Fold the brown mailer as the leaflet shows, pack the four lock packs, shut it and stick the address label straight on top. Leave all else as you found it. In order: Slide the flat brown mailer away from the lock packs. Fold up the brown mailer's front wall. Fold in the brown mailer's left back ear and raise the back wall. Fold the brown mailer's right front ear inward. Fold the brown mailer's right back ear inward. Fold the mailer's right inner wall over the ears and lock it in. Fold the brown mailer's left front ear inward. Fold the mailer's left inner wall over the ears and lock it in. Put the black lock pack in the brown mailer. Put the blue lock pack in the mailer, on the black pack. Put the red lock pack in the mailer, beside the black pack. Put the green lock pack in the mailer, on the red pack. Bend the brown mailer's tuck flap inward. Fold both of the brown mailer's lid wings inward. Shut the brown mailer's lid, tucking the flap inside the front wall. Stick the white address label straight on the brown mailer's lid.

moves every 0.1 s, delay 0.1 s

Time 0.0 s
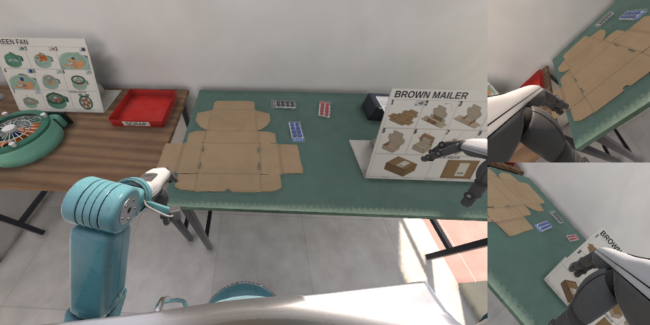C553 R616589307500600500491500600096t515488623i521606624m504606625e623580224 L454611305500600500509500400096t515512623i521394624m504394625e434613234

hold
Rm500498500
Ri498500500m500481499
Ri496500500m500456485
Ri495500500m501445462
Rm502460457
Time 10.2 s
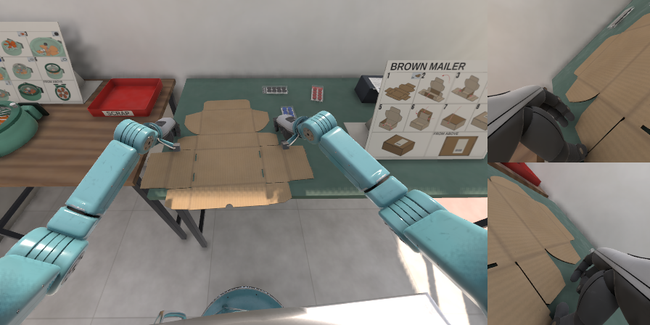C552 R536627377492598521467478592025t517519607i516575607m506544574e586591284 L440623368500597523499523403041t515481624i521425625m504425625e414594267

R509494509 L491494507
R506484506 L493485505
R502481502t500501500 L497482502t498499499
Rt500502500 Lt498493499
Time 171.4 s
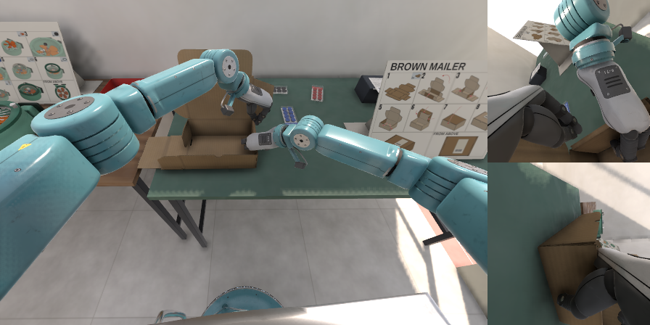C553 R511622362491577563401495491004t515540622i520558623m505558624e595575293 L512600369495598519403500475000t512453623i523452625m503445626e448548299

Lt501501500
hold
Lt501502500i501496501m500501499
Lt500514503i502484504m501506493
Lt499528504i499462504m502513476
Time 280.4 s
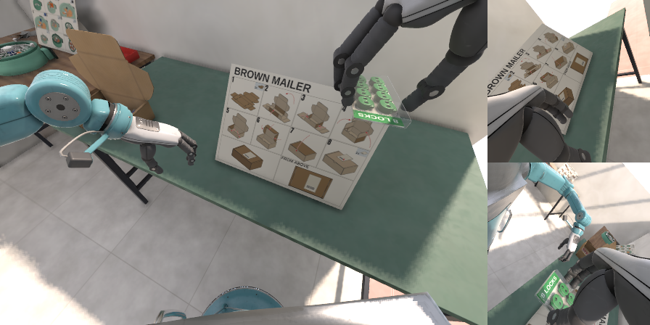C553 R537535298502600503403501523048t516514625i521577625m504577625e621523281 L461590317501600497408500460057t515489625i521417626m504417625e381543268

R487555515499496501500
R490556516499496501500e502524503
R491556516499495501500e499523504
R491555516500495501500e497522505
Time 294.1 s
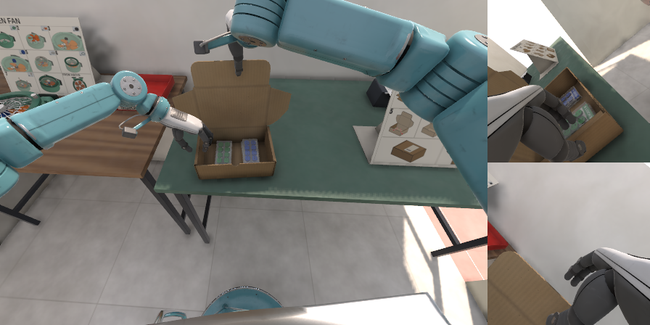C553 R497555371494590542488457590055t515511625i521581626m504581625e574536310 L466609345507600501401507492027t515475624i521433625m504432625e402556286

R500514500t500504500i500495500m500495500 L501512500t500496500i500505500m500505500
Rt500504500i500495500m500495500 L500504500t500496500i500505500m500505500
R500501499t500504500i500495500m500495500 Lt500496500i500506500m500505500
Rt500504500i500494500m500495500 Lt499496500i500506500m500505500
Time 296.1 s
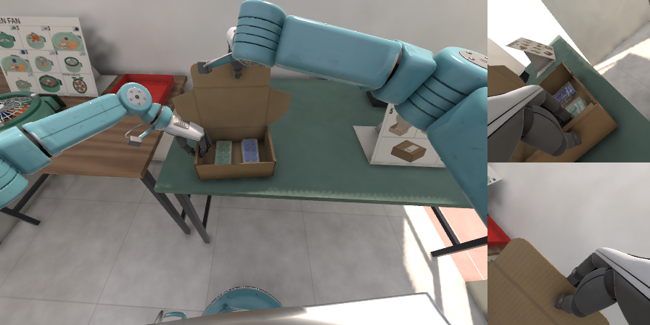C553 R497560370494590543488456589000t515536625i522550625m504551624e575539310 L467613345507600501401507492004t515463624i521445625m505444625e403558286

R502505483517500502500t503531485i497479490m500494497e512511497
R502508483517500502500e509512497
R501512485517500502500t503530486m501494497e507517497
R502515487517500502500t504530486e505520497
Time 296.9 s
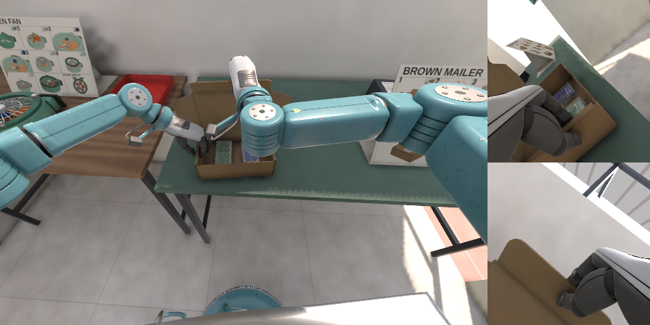C552 R498565360488558580493419558000t515539624i521551626m504551623e579553308 L467613345507600501401507492004t515463624i521445625m505444625e403558286

R501528499516500501500t503527487i497477489m500492496e495523496
R501526500515500501500e493521496
R501520501508500500500
hold
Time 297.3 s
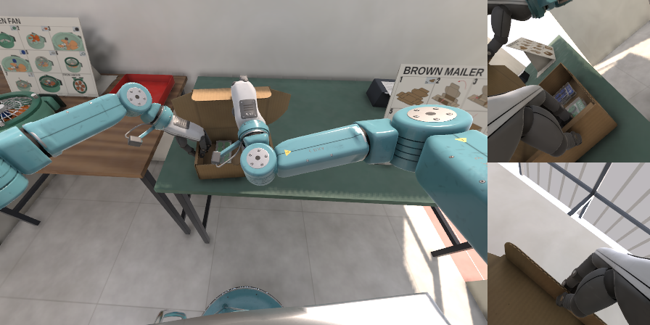C552 R498570359487538592495408538000t515538624i522551626m503552624e577559307 L467613345507600501401507492004t515463624i521445625m505444625e403558286

R500513503
hold
hold
hold
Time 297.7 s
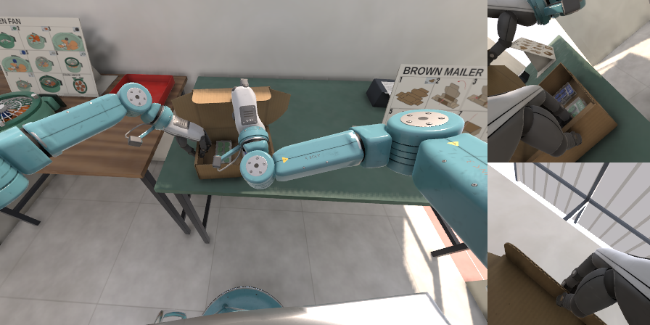C552 R498571359487534593496406534000t515538624i522551626m503552624e577560307 L467613345507600501401507492004t515463624i521445625m505444625e403558286

R501518502t502515494i498488495m501496498
R501524501496500499500t500501500i500501500m500499500
R501527502t500499500m500500499
R500525503t500498500i500497499m500497498
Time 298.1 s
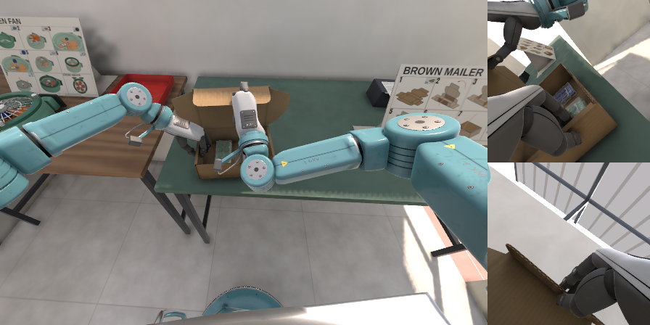C552 R498575358486534593496406534010t515535625i522559628m502561627e577562306 L467613345507600501401507492004t515463624i521445625m505444625e403558286

R500522505t500500499i499495499m500494497
R500522505t500502499i499495499m500493497
R501521507t500498499i499504498m501497497e497504499
R501519508t500492498i499510495m501502497
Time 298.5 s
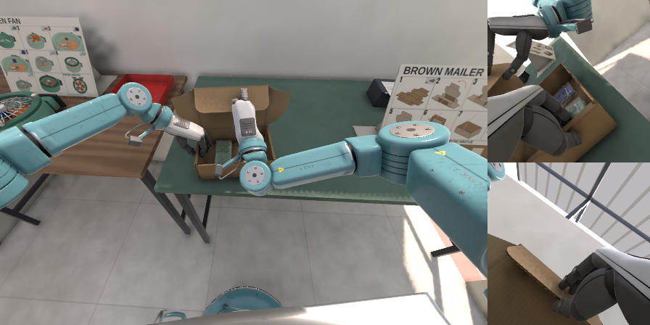C553 R498582359487536592495407536014t515532624i522560628m502561625e575565305 L467613345507600501401507492004t515463624i521445625m505444625e403558286

R500510506t500491500i499515496m501510499
R500505502t500495500i499509497m502509499
Ri500501501
Rm503502500
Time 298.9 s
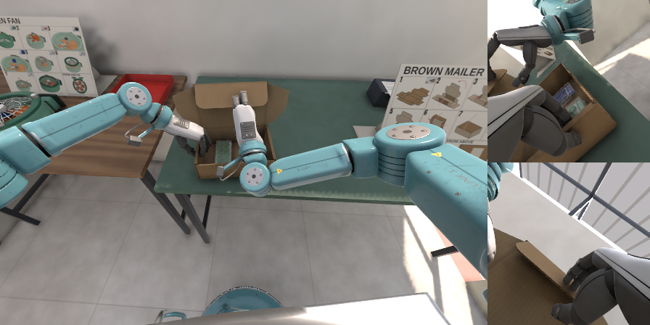C553 R498584361487537592495407537035t515524624i521572624m504574624e575566305 L467613345507600501401507492004t515463624i521445625m505444625e403558286

hold
Ri500498500m501499500
Rm500498501
Ri500497500
Rm500497501
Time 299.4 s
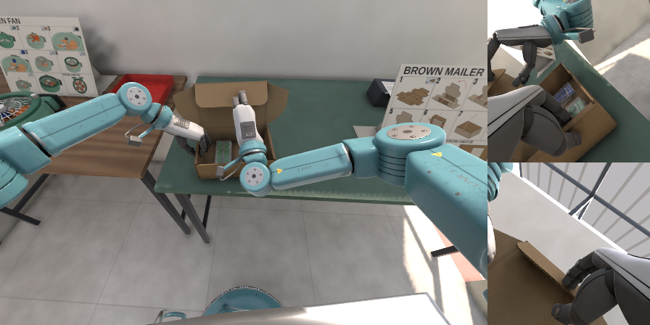C553 R498584361487537592495407537034t515524624i521571625m506574625e575566305 L467613345507600501401507492004t515463624i521445625m505444625e403558286

R500499491497500499500t500498500i500500501 Lt502485495i500511496m500505498
R501496474493500499500i500501500m499498500 Lt499500500i500501500m500501500
R506491462491500499500m499498500e511497499 Lt500501500i500499500m500499500
R514487461490501499500i500501500m499497500e516492499 Lt500501500i499499500m500498500
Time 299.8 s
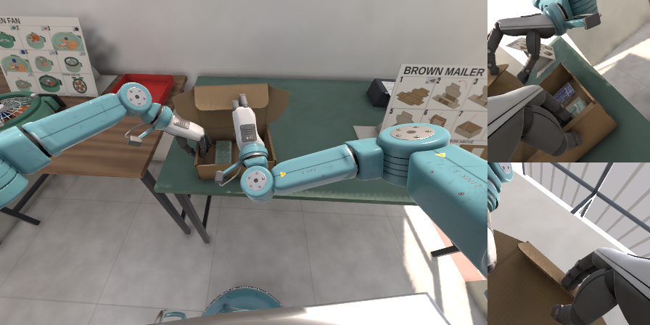C553 R499583353487543589494410543035t515522624i521571626m505573626e576566304 L467613345507600501401507492006t515465624i521444626m505444625e403558286

R523482468490501498500i500501500e523488498 Lt500501499i499498499m500498499
R531477476490500498500m499499500e531484496 Lt500502499i500498499m500497499
R533480488489500501500m500501500e535483493 L500489500t500508500i500490499m500492500
R530488503487501506500e535486490 L500467500t500513501i500485500m500487501
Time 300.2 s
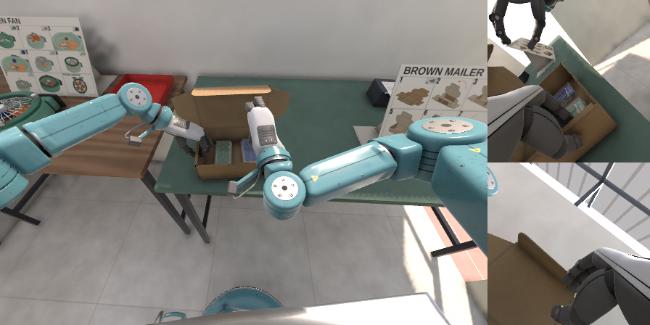C553 R511575340488558581493418557035t515522624i521572626m504571626e590559303 L466612345507600501401507492014t515469624i520440625m505439625e402557286

R528494512485502510500e534488487 L498460501499496499500t500510501m499489501
R527496515485502512500e533489485 L493472501497489496500i501494500m499494500
R527497516486502512500e533487483 L489484501496484494500
R527497515486502512500 L488488501495482494500
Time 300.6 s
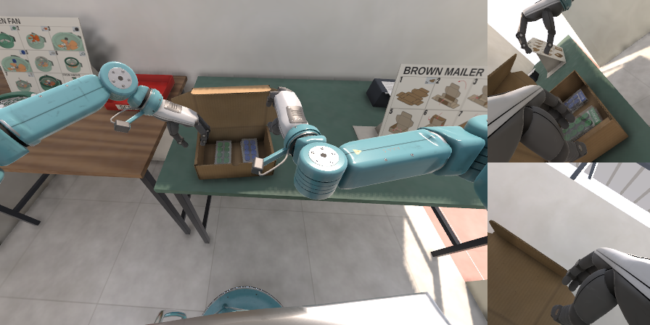C553 R520574345481570569505430572035t515522624i521572626m504572626e600556298 L465600345510599499402510482035t515478625i521428625m504428625e399552285

R527496515485502512500 L488488501495482494500
R527497515485501512500 L488488501495482494500
R527498516485501512500 L488488501496482493500
R527498516486502511500 L488488501496482493500
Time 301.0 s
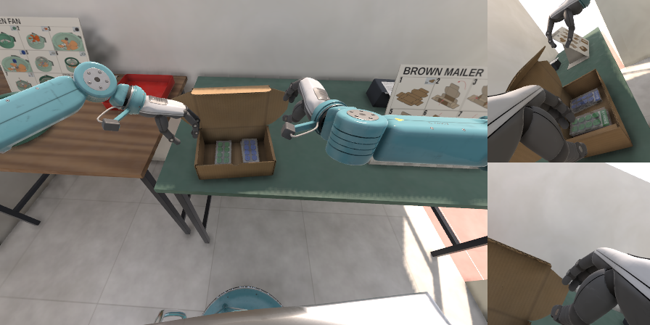C553 R533574352467579551518452586035t515522624i521572626m504572626e615549288 L459594346521598496413517453036t515479625i521428625m504428625e390551278

R525498518486502511500 L488488500496483494500
R522499521485502512500 L488488500496483494500e485491486
R516501524485502512500e504490497 L488488501495482494500
R507503527486501512500e497492505 L488489501495482494500
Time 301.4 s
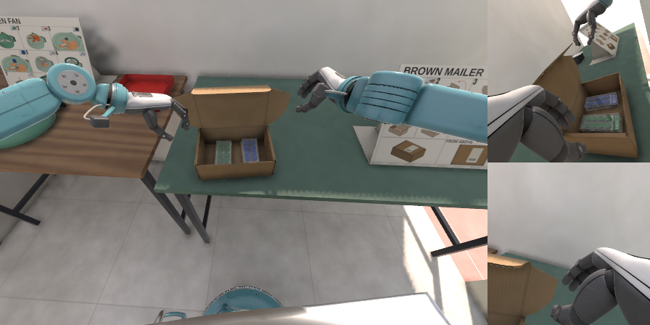C553 R541573358456582537526472592035t515522624i521572626m504572626e620546284 L455589346530595497428520434036t515479625i521428625m504428625e385549273

R499505529486501512500 L488488501496482494500
R495506529485502512500 L488488502496482493500
R494504522489502509500 L489488504496483493500
R497501511495501504500 L490489505495483494500
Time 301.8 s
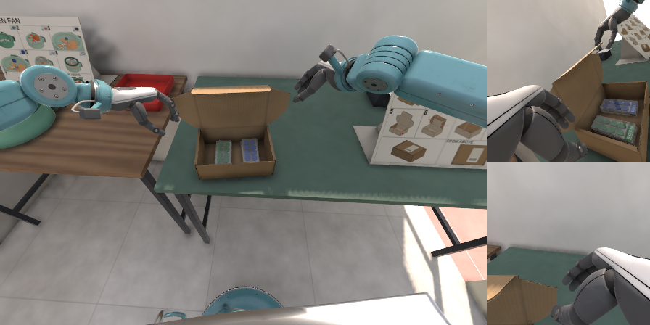C553 R539575370442579520531499595035t515522624i521572626m504572626e615544289 L450583347540592501453521415036t515479625i521428625m504428625e380544266

L491488506495482494500
R500500500500500500500 L491488507496482494500
L492490509496482494500
R500501500 L493491511495482494500
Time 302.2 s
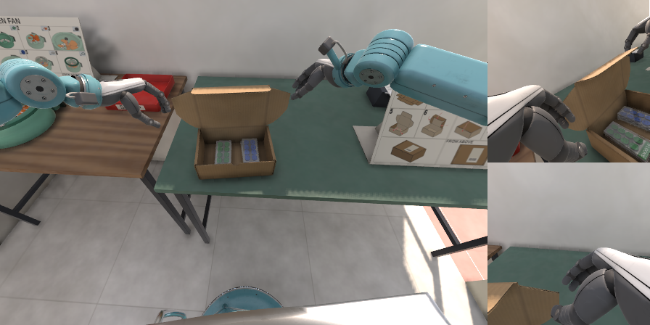C553 R539575371441579519531500595035t515522624i521572626m504572626e615544290 L447579349546589505475519405036t515479625i521428625m504428625e378542264

L495492513495482494500
L496492513496482494500
L498493514496482494500e504495506
L500494514496482494500e505495508
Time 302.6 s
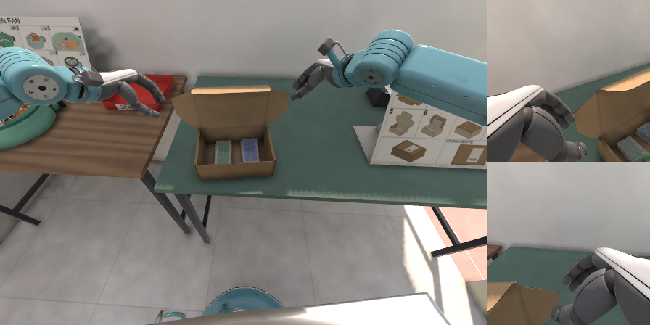C553 R539575371441579519531500595035t515522624i521572626m504572626e615544290 L445576355552585512502513401036t515479625i521428625m504428625e378541265

L502496515496482494500
L504499515496482493500
L507501514496482493500
L508503512495482494500
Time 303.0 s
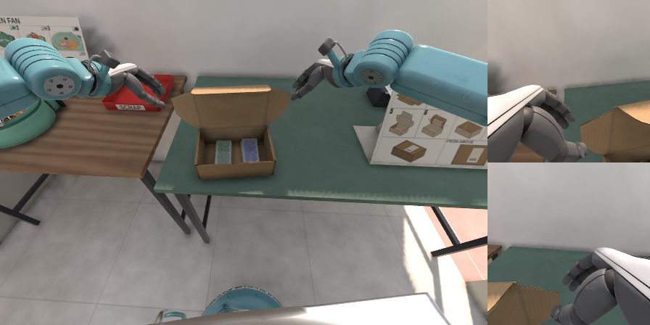C553 R539575371441579519531500595035t515522624i521572626m504572626e615544290 L446574361555581521528506404036t515479625i521428625m504428625e381540269

L507502509496486496500
L504501505499493498500
L501501501500498499500
hold
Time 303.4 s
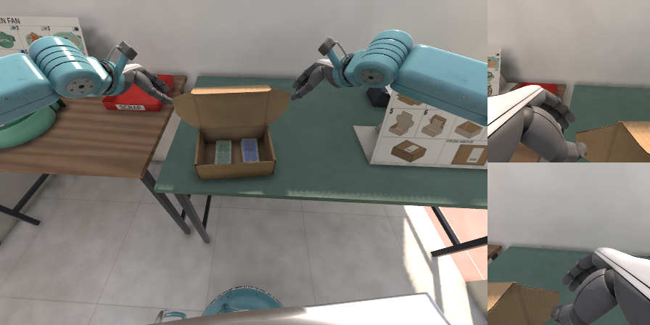C553 R539575371441579519531500595035t515522624i521572626m504572626e615544290 L449575365556579527543500410036t515479625i521428625m504428625e385541274

L500500500
R499502500t500502501i500496500m500497500 L501502501t500496500i500502500m500503500
R493510502t500504501i500494500m500494500 L507510503t500494500i500504500m500505500
R486519504t500505500i500494500 L513519506t500494500m500505500
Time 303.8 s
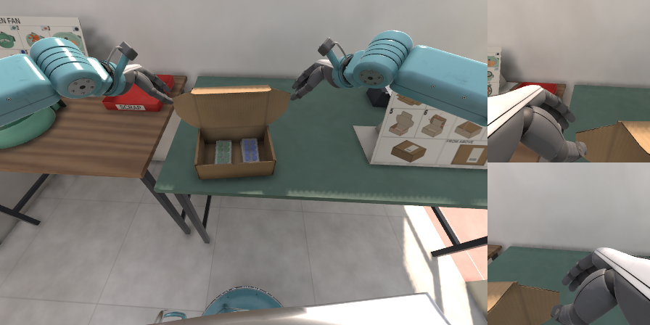C553 R539575371441579519531500595032t515522625i521570626m504570626e615544290 L449575365556579527543500410032t515477625i521429625m504430625e385541274

R482524506t500506500i500494500m500494500 L517524508t500495500i500504500m500505500
R483523506t500506500i500494500m500494500 L516522508t500495500i500504500m500505500e512508511
R489513503t500505500i500494500m500494500 L510513505t500495500i500504500m500505500
R496504501t500505500i500494500m500494500 Lt500495500i500504500m500505500
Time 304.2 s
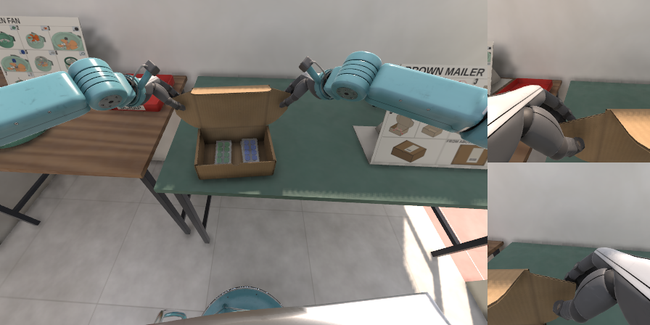C553 R532585373441579519531500595018t515529625i521562626m504562626e610549293 L456584368556579526543500410020t515470625i521434625m504436625e390545278

Rt500505500i500494500m500494500 L500501499t500495500i500504500m500505500
Rt500506500i500493500m500494500 Lt500495500i500504500m500505500
Rt500506499i500493499m500499499 L500500500t500495500i500504500m500505500
Rt500506499 Lt500495500i500504500m500505500
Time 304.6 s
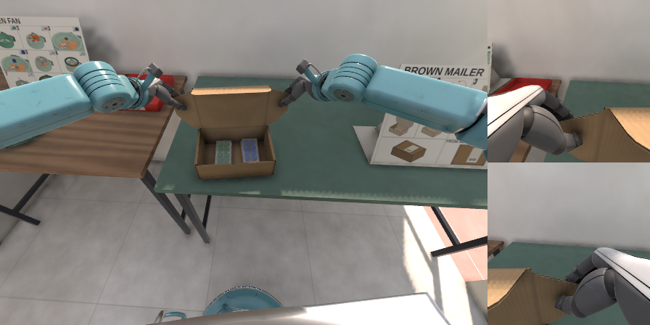C553 R532585373441579519531500595004t515536625i521553626m504556626e609549294 L456585368556579527543500410008t515464625i521440625m504443626e390546279

Rt500503499m500497499 Lt500500499i500504500m500501499
Rt501509497i499494498m500493498 Li500504500m500500499
Rt502515495i499490496m500491497 Lt500500499i500505500
Rt502517493i499489495 Li500505500
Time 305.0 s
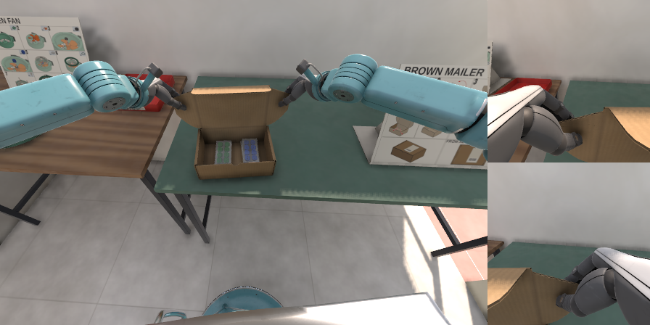C553 R532585373441579519531500595000t515538624i521551625m504555626e609549294 L456585368556579527543500410006t515464624i521444625m504443625e390546279

R501500500t502518493 L500500500i500505500
R501500499500501500500m501492497 L500500500500499500500t500494498i499503498m500502499
R500500497500507500500i498490496 L501501497500492500500t501487496i499506497m500505498
R499500494500514500500 L502501493500486500500t502482493i499508495m500506497
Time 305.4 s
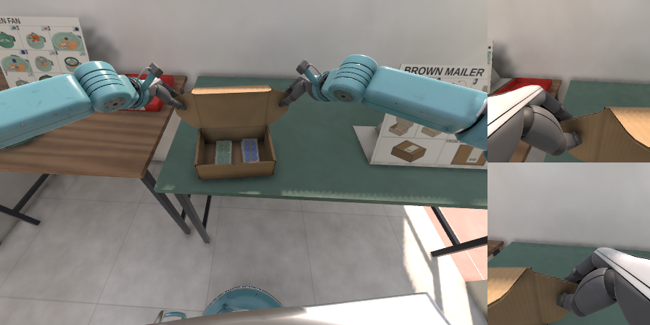C553 R532585373442579521535500594000t515539624i521550625m505555626e609550294 L456585368555579529547500412001t515462624i521449624m504443625e391546279

R499500492500518501500e493503505 L502500492500482500500t502484494m500506497
R498501491500519501500e491502506 L502500492500482499500i499508496m501507497
R498501492501518501500 L503500492501482499500
R497500491501518501500 L504500491501482499500
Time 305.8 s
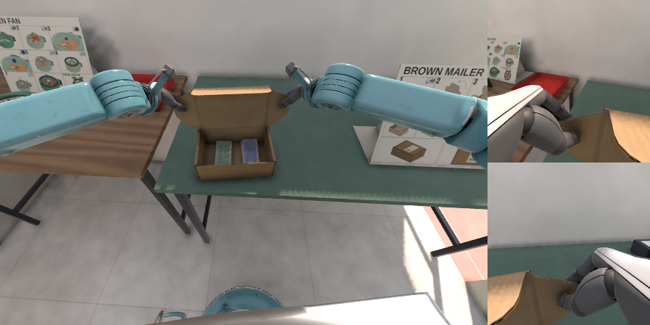C553 R531585370449578536558500582000t513539624i520550625m505556626e605551296 L457585365546578542568500427000t514461623i520449624m504443625e394549281

R495500490500518501500 L506500491501481499500i500508497m500509496
R493501490500518501500t505517494m500490495 L508500491501482499500
R489501487501516501500 L513500489501484499500e520502514
R485500485501513501500 L517500487501487499500
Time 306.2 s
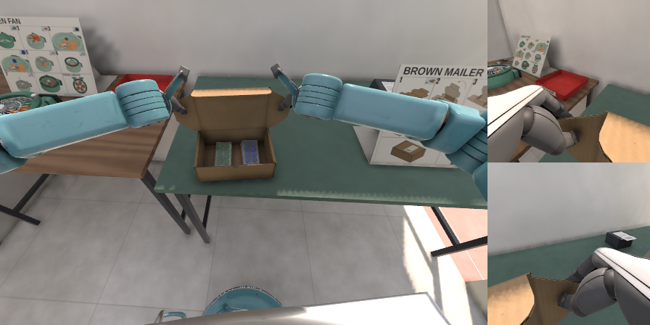C553 R530585366459577549577500564000t513540624i520550625m505556626e598554300 L458585361534577554585500447000t513459623i521448624m504442626e400551286

R480500487501510501500 L522500489501491499500t505488496i499509496
R477501490501507501500t505515494i500487494e475503511 L524501492501494499500
R476501494501504501500t503515494m500494497e476502510 L525501497501496499500i499512495m500504498
R477502496502501501500i499487494m500497498e479503508 L524502499502498499500
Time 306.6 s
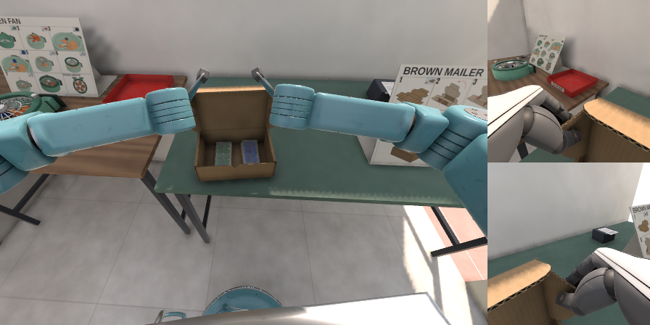C553 R523585362464575556584500554000t518539624i522553626m505550624e588556304 L466585358528575560590500457000t517461624i521445625m504449623e409552291

R484505493503500502500m499500500e489506503 L517505495503500498500t500486494i499512495m500499500
R490508486503498503500e499508498 L512509488504502498500
R494512483503497504500t497515494i500483493 L509512484504503497500t497488495
R496515484504497504500 L508515485504503497500
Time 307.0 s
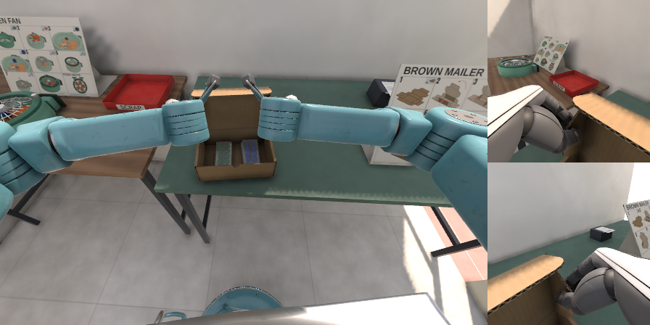C552 R520586358463570561585499552000t518541623i519557627m504552625e587559304 L469586355528570566592501460000t518459623i520441626m504446624e411555291

R496517485504497504500t497513495i501481493m501497498 L507517486503503497500t497490496m500503499
R495519486503497503500 L507519487503504497500
R495520487502496503500 L507521488503504497500e496523490
R495521488502496504500e505522488 L506522489503504497500e497529487
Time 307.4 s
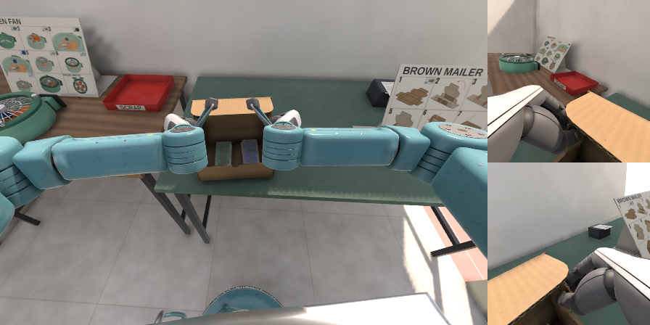C552 R521590353461564566586498552000t518540623i522558627m504553625e588563303 L469590350530564571592502460001t518459623i520441626m504446624e409559290

R496523490502496504500e506528485 L505523490503504497500t496490496i500517494e496529485
R497522491502495503500e507527483 L504523491503504497500e495527484
R497522493502495503500e508524482 L503523493503504497500e495526483
R498521494502495503500e507522483 L503522495502504497500m500502499e495523482
